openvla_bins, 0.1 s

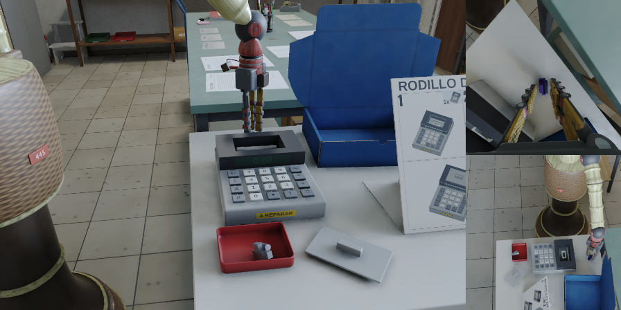R 53 -83 1089, 3 88 47, 52 -42 75, 32. Camera 489, -2 -88 -48

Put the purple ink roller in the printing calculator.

127 129 128 128 128 128 62
